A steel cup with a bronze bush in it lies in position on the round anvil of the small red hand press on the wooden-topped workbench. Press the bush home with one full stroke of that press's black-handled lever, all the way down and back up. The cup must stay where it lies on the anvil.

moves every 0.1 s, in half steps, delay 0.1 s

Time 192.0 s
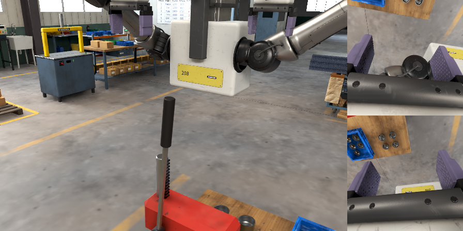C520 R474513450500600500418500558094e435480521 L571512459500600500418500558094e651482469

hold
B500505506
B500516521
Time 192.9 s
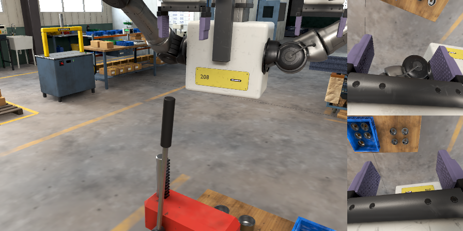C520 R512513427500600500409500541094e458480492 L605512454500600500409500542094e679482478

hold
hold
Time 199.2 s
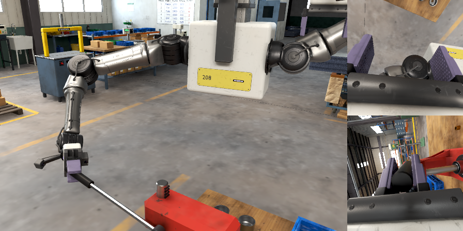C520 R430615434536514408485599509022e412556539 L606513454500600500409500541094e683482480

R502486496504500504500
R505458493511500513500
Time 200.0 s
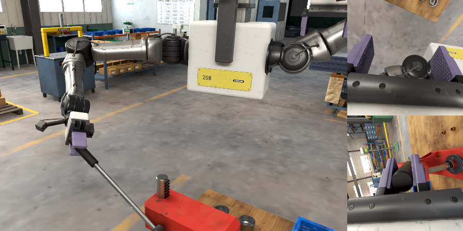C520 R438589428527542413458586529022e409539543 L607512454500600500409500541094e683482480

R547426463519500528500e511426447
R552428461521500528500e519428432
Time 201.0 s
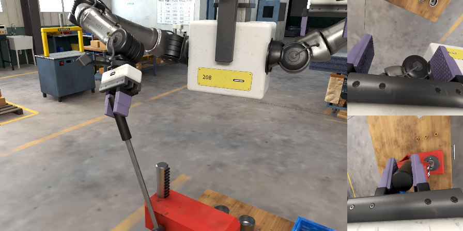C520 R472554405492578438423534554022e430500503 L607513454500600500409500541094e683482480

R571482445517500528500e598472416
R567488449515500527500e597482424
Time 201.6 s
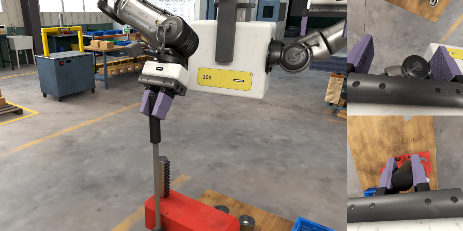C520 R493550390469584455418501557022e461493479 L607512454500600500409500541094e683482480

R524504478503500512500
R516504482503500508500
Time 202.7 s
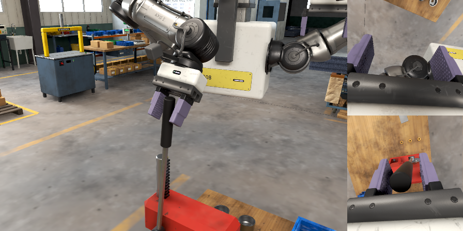C520 R499549387463583458418492557044e472494473 L607512454500600500409500541094e683482480

R532430535500500500540e509454525
R534428537500500500535e511456527
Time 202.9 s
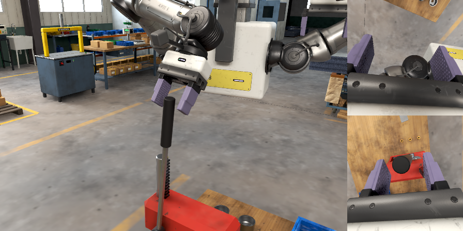C520 R502542390463583458418492557059e473489475 L607512454500600500409500541094e683482479

R532432535e511460525
R527442531e510466521
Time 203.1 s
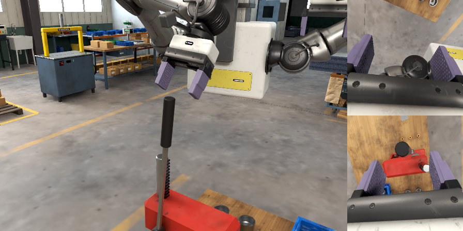C520 R506534394463582458418492557077e474484478 L607513454500600500409500541094e683482480

R520454524
R511474513
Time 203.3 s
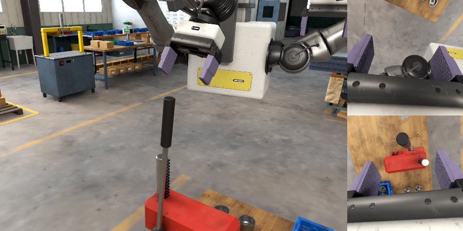C520 R509528398463583458418492557094e475480481 L607512454500600500409500541094e683482480

R504490504
hold
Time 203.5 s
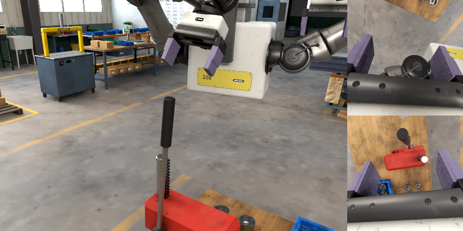C520 R510525399463583458418492557094e476479482 L607512454500600500409500541094e683482480

hold
hold
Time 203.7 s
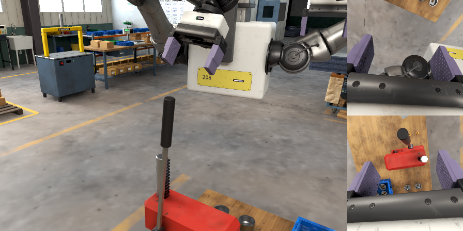C520 R510524399463583458418492557094e476479482 L607512454500600500409500541094e683482480

hold
hold
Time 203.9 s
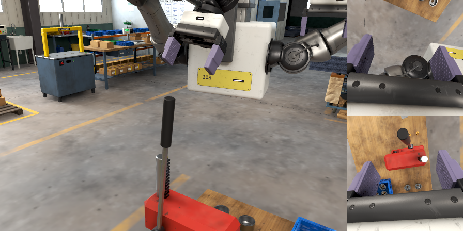C520 R510524399463583458418492557094e476479482 L607512454500600500409500541094e683482480

hold
hold
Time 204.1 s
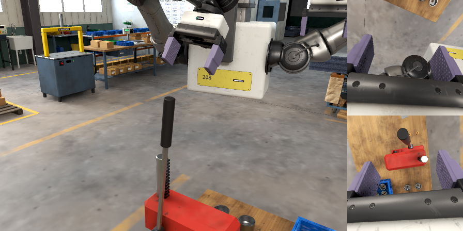C520 R510524399463583458418492557094e476479482 L607512454500600500409500541094e683482480

hold
hold
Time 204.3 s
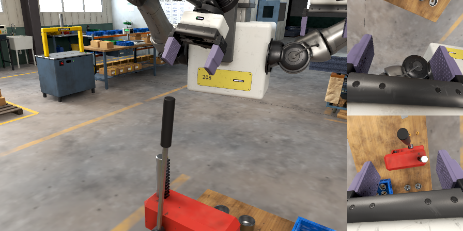C520 R510524399463583458418492557094e476479482 L607512454500600500409500541094e683482480

done
